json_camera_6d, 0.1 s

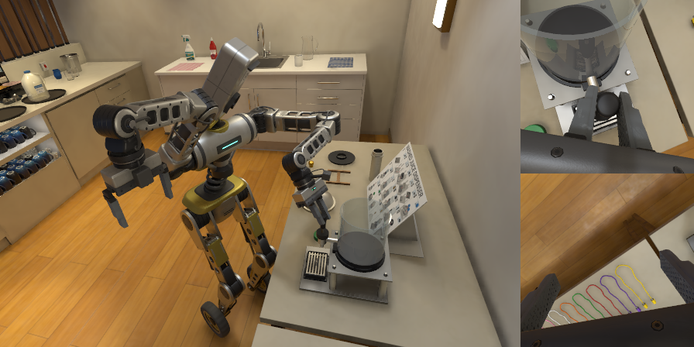R -258 75 697, 8 83 55, 63 -47 62, 110. L 206 146 993, 47 87 10, -70 44 -56, 22. Base. Camera 941, -8 -83 -55
{"right": {"position": [-0.258, 0.075, 0.697], "rotation": [-0.772, -0.298, 0.562, 0.631, -0.468, 0.619], "gripper": 0.110}, "left": {"position": [0.206, 0.146, 0.993], "rotation": [0.536, -0.197, -0.821, -0.698, 0.443, -0.563], "gripper": 0.022}, "base": [0.000, 0.000, 0.000]}

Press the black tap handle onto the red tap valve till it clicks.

{"right": {"position": [-0.258, 0.075, 0.697], "rotation": [-0.772, -0.298, 0.562, 0.631, -0.468, 0.619], "gripper": 0.110}, "left": {"position": [0.209, 0.152, 0.996], "rotation": [0.536, -0.197, -0.821, -0.699, 0.442, -0.562], "gripper": 0.000}, "base": [0.000, 0.000, 0.000]}
